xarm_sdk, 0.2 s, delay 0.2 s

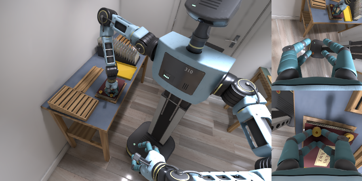R 184 -392 863, 0 0 -100, 58 -82 0, 18, tips 18 -17 131, 19 17 131, -19 7 127, -19 -7 127. L 453 81 1112, -24 -63 -74, -90 -14 41, 31, tips 19 24 131, 19 -23 131, -19 -23 131, -19 23 131. Base. Camera 638 140 1667, -56 -39 -73, -66 74 11
right.set_servo_cartesian([184.5, -392.4, 862.9, -180.0, 0.0, 35.2])
right.set_gripper_position(137)
right.move_thumb(18.1, -16.8, 130.8)
right.move_index(18.6, 17.4, 130.8)
right.move_middle(-18.6, 6.7, 127.4)
right.move_ring(-18.6, -6.9, 127.2)
left.set_servo_cartesian([453.3, 80.6, 1112.5, 151.0, -32.0, -64.5])
left.set_gripper_position(234)
left.move_thumb(18.6, 23.5, 131.3)
left.move_index(18.6, -23.4, 131.4)
left.move_middle(-18.6, -22.8, 131.2)
left.move_ring(-18.6, 22.8, 131.4)
base.move(0.0, 0.0, 0.0)

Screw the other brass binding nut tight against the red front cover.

right.set_servo_cartesian([182.8, -373.5, 862.3, -179.9, 0.0, -25.2])
right.set_gripper_position(24)
right.move_thumb(18.3, -7.4, 127.8)
right.move_index(18.6, 5.6, 126.9)
right.move_middle(-18.6, 4.8, 126.5)
right.move_ring(-18.6, -4.7, 126.4)
left.set_servo_cartesian([453.0, 80.4, 1112.6, 151.0, -32.0, -64.5])
left.set_gripper_position(235)
left.move_index(18.6, -24.1, 131.5)
left.move_middle(-18.6, -22.6, 131.3)
left.move_ring(-18.6, 22.7, 131.4)
base.move(0.0, -0.1, 0.0)
